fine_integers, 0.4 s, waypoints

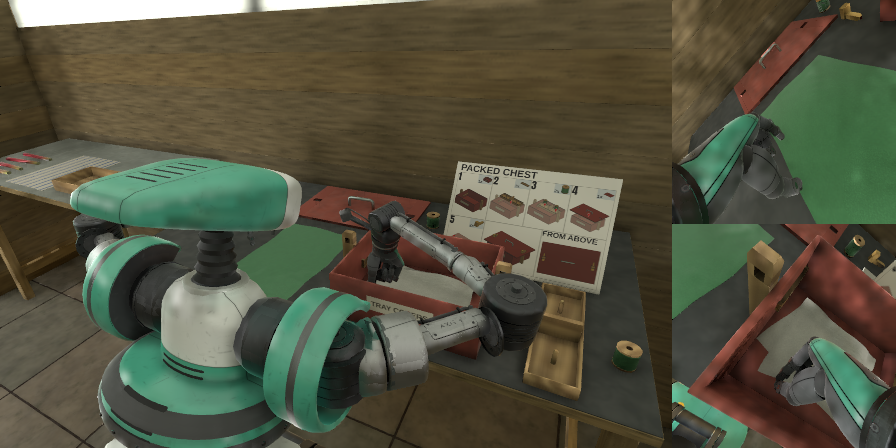R 474 -93 872, -43 11 -90, 90 8 -42, 0, tips 15 39 124, 17 50 125, 7 44 68, -10 41 60, -22 40 55. L 602 357 854, 0 0 -100, -97 22 0, 44, tips 15 -6 124, 15 -87 125, 6 -44 74, -10 -40 66, -21 -39 59. Base. Camera -276 -453 1499, 76 46 -47, 49 -87 -6
47403,-9290,87218,-18760,-19752,3088,0,1494,3895,12400,1723,5025,12534,662,4365,6806,-1000,4080,6044,-2177,4021,5490,60183,35668,85397,-19559,24576,49,4448,1508,-620,12420,1548,-8746,12541,614,-4389,7444,-1016,-4025,6614,-2120,-3917,5925,0,0,0

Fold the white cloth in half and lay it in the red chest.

47349,-9179,86971,-18759,-19752,3091,0,1492,4382,12336,1768,4690,12438,661,4365,6795,-1012,4106,6104,-2140,4023,5575,60233,35751,85327,-19574,24563,70,4451,1517,-605,12419,1551,-8766,12541,580,-4317,7374,-1020,-4032,6632,-2154,-3971,5875,5,23,1
